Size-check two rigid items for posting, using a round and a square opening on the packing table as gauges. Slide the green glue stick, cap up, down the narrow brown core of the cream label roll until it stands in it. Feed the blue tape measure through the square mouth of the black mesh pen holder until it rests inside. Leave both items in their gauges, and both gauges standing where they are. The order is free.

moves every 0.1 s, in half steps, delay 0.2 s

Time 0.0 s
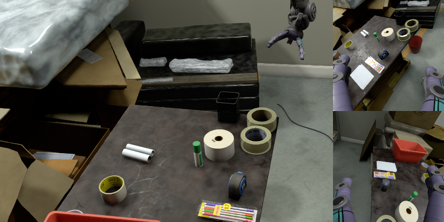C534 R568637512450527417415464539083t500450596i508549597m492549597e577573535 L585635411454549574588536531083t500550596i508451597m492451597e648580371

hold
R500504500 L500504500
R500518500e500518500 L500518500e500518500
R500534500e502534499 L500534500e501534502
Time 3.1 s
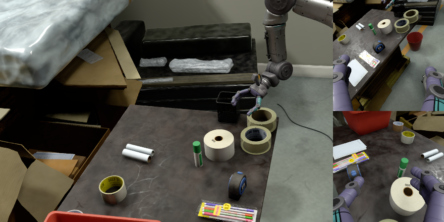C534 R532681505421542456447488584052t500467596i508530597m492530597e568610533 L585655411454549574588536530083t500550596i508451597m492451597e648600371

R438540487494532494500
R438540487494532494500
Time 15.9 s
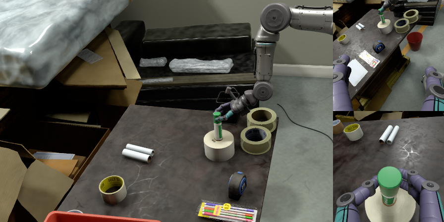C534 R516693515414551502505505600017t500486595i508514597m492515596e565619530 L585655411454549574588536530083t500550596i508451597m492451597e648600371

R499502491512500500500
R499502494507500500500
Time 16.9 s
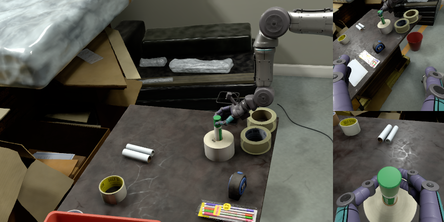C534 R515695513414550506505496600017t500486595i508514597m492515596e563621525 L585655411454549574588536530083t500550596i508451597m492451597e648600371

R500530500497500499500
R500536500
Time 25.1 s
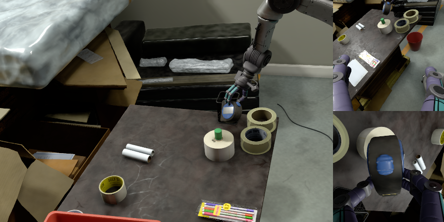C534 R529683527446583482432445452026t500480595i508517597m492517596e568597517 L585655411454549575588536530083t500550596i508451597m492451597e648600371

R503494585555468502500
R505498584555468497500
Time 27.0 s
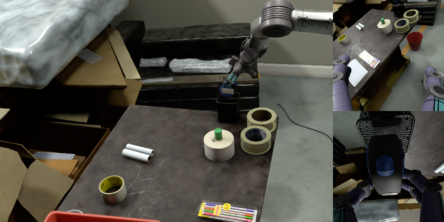C534 R530689560446582520466500406026t500480595i508517597m492517596e561615513 L585655411454549574588536530083t500550596i508451597m492451597e648600371

R500534500
R500536500
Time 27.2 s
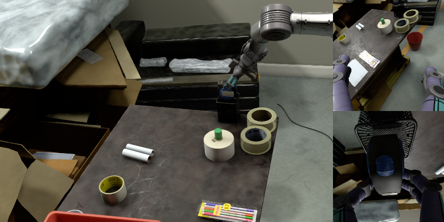C534 R530693560445581520466500406026t500480595i508517597m492517596e561618514 L585655411454549574588536530083t500550596i508451597m492451597e648600371

R500536500
R500534500
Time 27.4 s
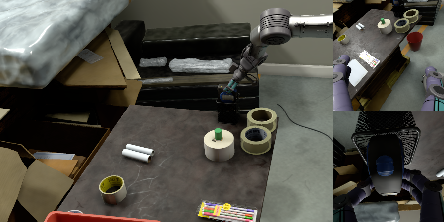C534 R530696560445581520466500406026t500480595i508517597m492517596e561622514 L585655411454549574588536530083t500550596i508451597m492451597e648600371

R503526501
R503518501
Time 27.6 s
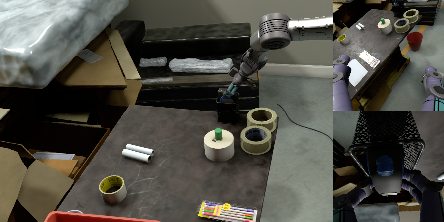C534 R529701560445581520466500406026t500480595i508517597m492517596e561625515 L585655411454549574588536530083t500550596i508451597m492451597e648600371

R500512500
R500506500
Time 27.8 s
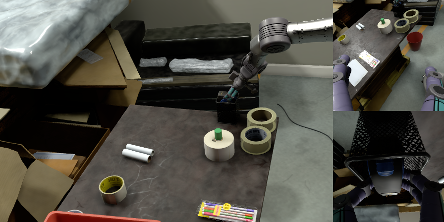C534 R530703560445581520466500406026t500480595i508517597m492517596e561627515 L585655411454549574588536530083t500550596i508451597m492451597e648600371

R502502499
hold
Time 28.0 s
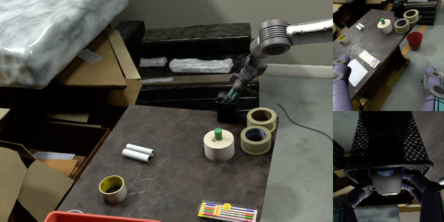C534 R530705560445581520466500406026t500480595i508517597m492517596e561628515 L585655411454549574588536530083t500550596i508451597m492451597e648600371

hold
R500498500
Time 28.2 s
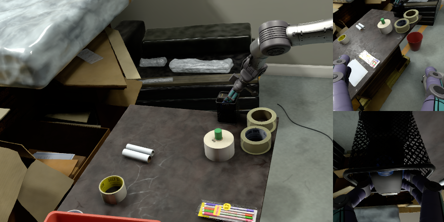C534 R530705560445581520466500406026t500480595i508517597m492517596e561628515 L585655411454549574588536530083t500550596i508451597m492451597e648600371

Rt500525489i500479491m500479491
Rt500509498i500492498m500492498
Rt500499500i500500501m500501500
R500496500i500501500
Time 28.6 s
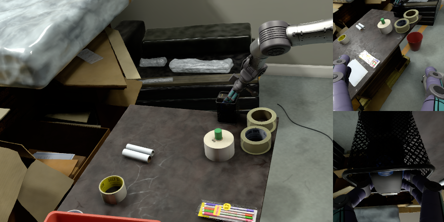C534 R530705560445581520466500406026t500480595i508517597m492518597e561628515 L585655411454549574588536530083t500550596i508451597m492451597e648600371

R500494500m500501500
R502492499t500500499i500501500
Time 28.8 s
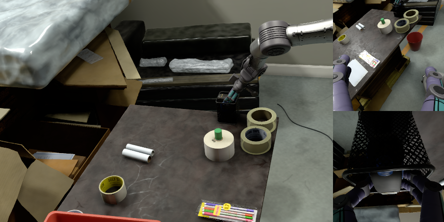C534 R529705560445581520466500406030t500478595i508519597m492519597e561628515 L585655411454549574588536530083t500550596i508451597m492451597e648600371

R502488499t500497500i500504500m500504500
R504478500t500496501i500506500m500505500
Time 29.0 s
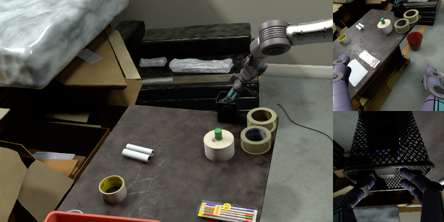C534 R530704560445581520466500406029t500479595i508519597m492519597e561627515 L585655411454549574588536530083t500550596i508451597m492451597e648600371

R506468499t500499501i500503500m500503500
R514456496t500496501i500504500m500504500
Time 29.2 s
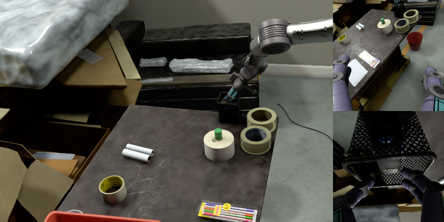C534 R530702560445581520466500406034t500476595i508522597m492521597e560625515 L585655411454549574588536530083t500550596i508451597m492451597e648600371

R524448493t500494500i500506500m500507500
R529444489t500490500i500510500m500510500
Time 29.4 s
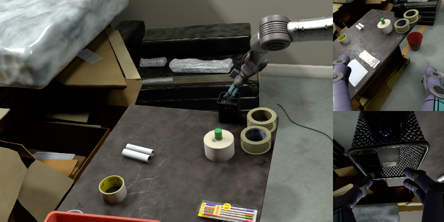C534 R531697559445581520466500406036t500476596i508523597m492523597e560621514 L585655411454549574588536530083t500550596i508451597m492451597e648600371

R530446488t500490500i500511500m500511500
R523460491t500493500
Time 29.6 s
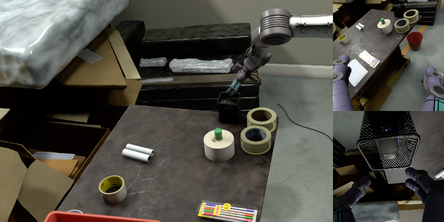C534 R534691558445581520466500406046t500471596i508528597m492528597e561616511 L585655411454549575588536530083t500550596i508451597m492451597e648600371

R514476496m500504500
R506488499
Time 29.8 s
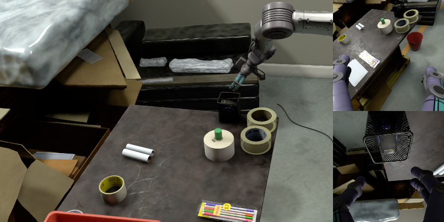C534 R537686557445581520466500406057t500465596i508534597m492534597e562611510 L585655411454549575588536530083t500550596i508451597m492451597e648600371

R502496499
hold
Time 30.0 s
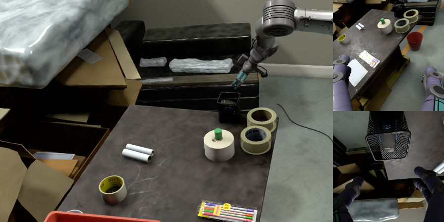C534 R538685557445581520466500406060t500464596i508535597m492535597e562610509 L585655411454549575588536530083t500550596i508451597m492451597e648600371

hold
hold
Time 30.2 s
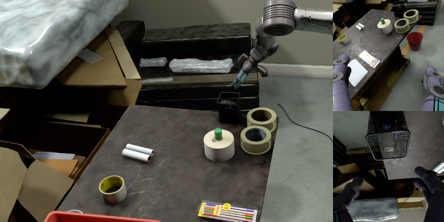C534 R538685557445581520466500406060t500464596i508535597m492535597e562610509 L585655411454549575588536530083t500550596i508451597m492451597e648600371

hold
hold
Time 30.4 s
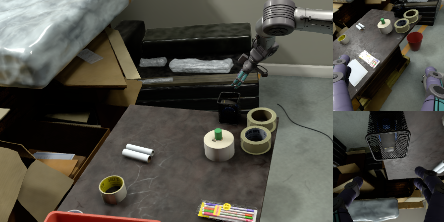C534 R538685557445581520466500406060t500464596i508535597m492535597e562610509 L585655411454549574588536530083t500550596i508451597m492451597e648600371

hold
hold
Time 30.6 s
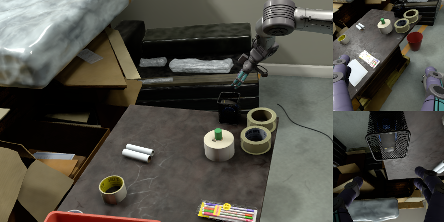C534 R538685557445581520466500406060t500464596i508535597m492535597e562610509 L585655411454549574588536530083t500550596i508451597m492451597e648600371

hold
hold
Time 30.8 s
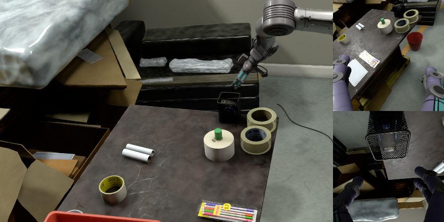C534 R538685557445581520466500406060t500464596i508535597m492535597e562610509 L585655411454549574588536530083t500550596i508451597m492451597e648600371

done
